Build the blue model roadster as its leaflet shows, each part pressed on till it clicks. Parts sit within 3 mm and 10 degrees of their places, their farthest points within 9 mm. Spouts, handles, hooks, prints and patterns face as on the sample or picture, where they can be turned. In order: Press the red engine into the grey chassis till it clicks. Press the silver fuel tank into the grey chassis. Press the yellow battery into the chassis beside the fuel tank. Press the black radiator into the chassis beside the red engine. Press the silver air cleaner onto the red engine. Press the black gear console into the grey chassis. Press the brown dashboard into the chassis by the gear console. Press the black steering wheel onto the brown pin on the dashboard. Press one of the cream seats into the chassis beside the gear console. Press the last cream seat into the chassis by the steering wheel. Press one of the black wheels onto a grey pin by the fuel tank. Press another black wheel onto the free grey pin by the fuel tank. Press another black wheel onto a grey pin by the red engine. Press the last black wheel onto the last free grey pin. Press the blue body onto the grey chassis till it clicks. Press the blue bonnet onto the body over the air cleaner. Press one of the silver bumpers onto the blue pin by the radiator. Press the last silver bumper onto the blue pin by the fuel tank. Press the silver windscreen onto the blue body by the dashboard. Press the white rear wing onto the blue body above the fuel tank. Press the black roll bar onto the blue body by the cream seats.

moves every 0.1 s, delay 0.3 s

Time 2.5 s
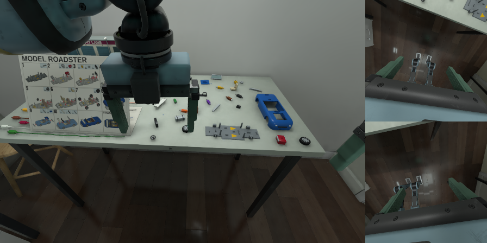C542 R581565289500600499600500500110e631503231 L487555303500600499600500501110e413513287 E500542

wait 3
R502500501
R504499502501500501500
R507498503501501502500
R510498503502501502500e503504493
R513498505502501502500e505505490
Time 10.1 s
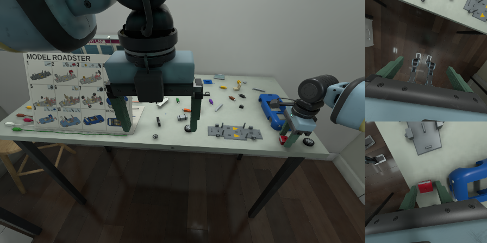C542 R593618350500600500517500599048e615549277 L487555303500600499600500501110e413513288 E500542

hold
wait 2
R500496500500501500500 L499507500500500500460
R499491500500502500500 L497516500500500500460
R496486501500506500500 L494529500500501500460
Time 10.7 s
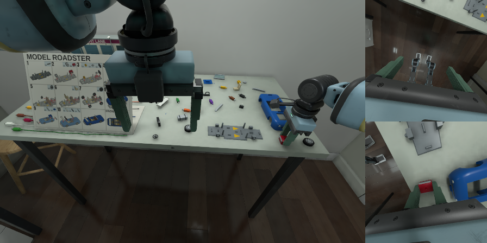C542 R593618350500600500517500599032e615549277 L487555303500600499600500501110e413513288 E500542

R492482503500512500500 L492541500500501500468
R487479505500520500500e492488506 L491552499500501500500e487524503
R483479506499527500500e489487508 L490558499e487527503
R481484507499531500500e487491510 L489560499501501500500e487529503
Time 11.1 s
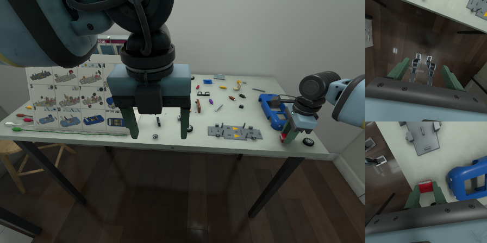C542 R591613350500600500524500597032e615546278 L485565303500600499600500500070e410520289 E500542

R480490508500532500500 L488561499501502500500e489531503
R479494508500533500500 L489561499e490531501
R478497508500533500500 L489560499500501500500
R478500509500533500500 L490556500500501500500
